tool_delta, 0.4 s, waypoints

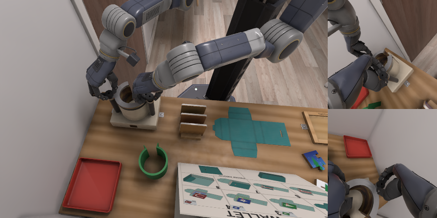R -202 470 340, 1 100 2, -79 2 -61, 19, tips 16 30 124, 23 65 125, 5 65 124, -10 40 61, -21 40 55. L -55 470 326, 1 100 0, 91 -1 -41, 20, tips 15 -31 123, 21 -66 125, 4 -66 125, -13 -61 121, -28 -64 109. Base. Camera 640, -2 86 50, 100 2 0

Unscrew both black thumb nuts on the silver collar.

R498501500499500409486t499507498i499497499m501498500r500501496l500501497 L499497499500500417485t501491498i500508498m500504499r500501500l500501500 B500500500
